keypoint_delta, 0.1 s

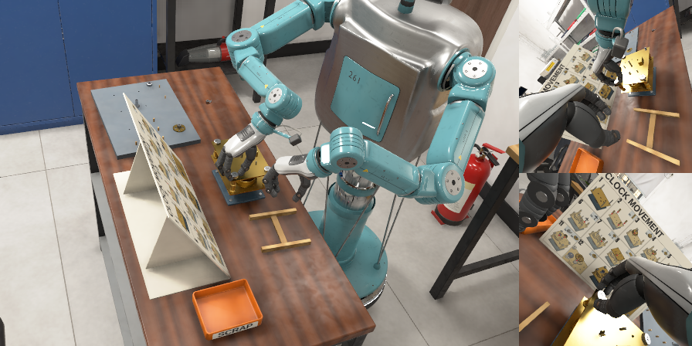R 51 922 981, -5 100 -2, -91 -5 -42, 17, tips 15 31 124, 24 62 125, 7 64 125. L 168 861 864, 0 100 0, 92 0 -39, 33, tips 16 -23 124, 21 -71 126, 4 -71 126. Base. Camera 1892, 8 68 73, 99 -12 0

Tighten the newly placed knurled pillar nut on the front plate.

R500500501502500504498500492t500499499i500500500m500500500 L500500500504500498496500502t500501500i500500500m500500500 B500500500
